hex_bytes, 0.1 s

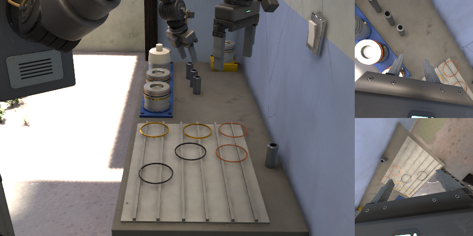R 131 292 832, 0 100 -1, -64 -1 -77, 110. L 52 493 1401, 31 91 27, 66 0 -75, 50. Base. Camera 700, 1 47 88, 100 -2 0

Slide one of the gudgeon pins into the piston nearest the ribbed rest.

8008008008008008000008018047FD8008008008BD7F48007C2
